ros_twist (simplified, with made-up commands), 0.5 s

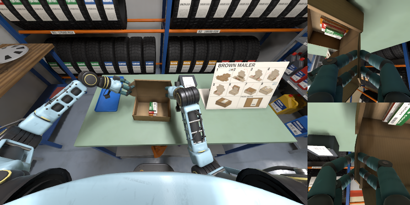R 522 -100 1042, 73 10 -67, -13 99 1, 0, tips 19 -9 130, 19 3 130, -19 6 130, -19 -6 131. L 540 137 1040, 35 -67 -66, 85 52 -6, 0, tips 19 7 130, 19 -6 129, -19 -4 130, -19 9 127. Base. Head 0 55. Camera 125 2 1490, 57 0 -82, 0 -100 0

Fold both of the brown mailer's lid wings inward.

right_twist: {linear: {x: -0.004, y: 0.010, z: -0.001}, angular: {x: -0.02, y: -0.03, z: -0.28}}
right_gripper: {position: 0.000}
right_thumb: {thumb_x: 0.000, thumb_y: 0.000, thumb_z: 0.000}
right_index: {index_x: 0.000, index_y: 0.000, index_z: 0.000}
right_middle: {middle_x: 0.000, middle_y: 0.000, middle_z: 0.000}
right_ring: {ring_x: 0.000, ring_y: -0.001, ring_z: 0.002}
left_twist: {linear: {x: -0.025, y: -0.028, z: 0.002}, angular: {x: 0.09, y: -0.02, z: 1.03}}
left_gripper: {position: 0.000}
left_thumb: {thumb_x: 0.000, thumb_y: 0.000, thumb_z: 0.000}
left_index: {index_x: 0.000, index_y: 0.000, index_z: 0.000}
left_middle: {middle_x: 0.000, middle_y: 0.000, middle_z: 0.000}
left_ring: {ring_x: 0.000, ring_y: 0.000, ring_z: 0.000}
cmd_vel: {linear: {x: 0.000, y: 0.000}, angular: {z: 0.000}}
head: {pan: 0.00, tilt: 0.00}
